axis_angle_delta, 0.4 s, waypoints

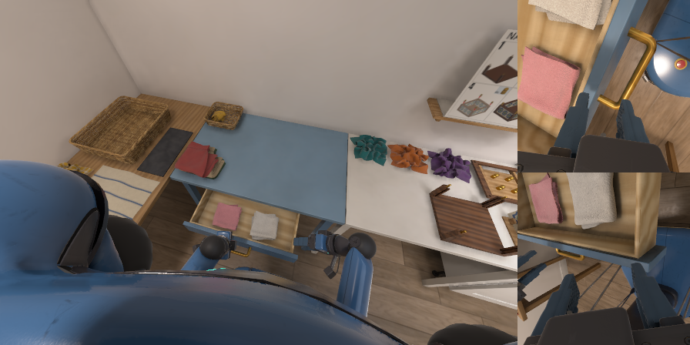R 308 -101 860, 4 62 -78, 11 -78 -61, 60. L 249 188 798, 31 0 -95, -93 -19 -30, 34. Base. Camera 98 19 1610, 54 15 -83, 27 -96 0

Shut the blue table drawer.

right position: 0.0 0.0 0.0
left position: -2.3 -1.8 -3.9; rotation: 0.31 -0.33 -0.89 9.5
base: 0.0 0.0 0.0
